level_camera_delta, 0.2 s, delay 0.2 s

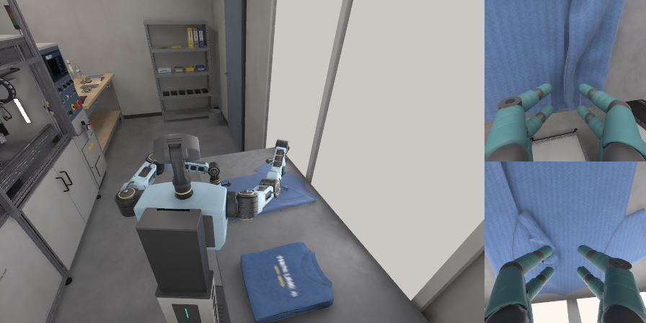R 233 868 1158, -2 100 9, -27 -9 96, 36, tips 18 -26 131, 19 26 131, -19 26 131, -19 -26 131. L -141 935 948, 6 98 -21, 26 -22 -94, 37, tips 19 26 131, 19 -27 131, -19 -26 131, -19 26 131. Base. Camera 1810, 0 56 83, 100 -1 0

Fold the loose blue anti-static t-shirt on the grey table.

R500500500500500500501i500500500m500500500r500500500 L505468518515500505501t500500500i500500500m500500500r500500500 B500500500
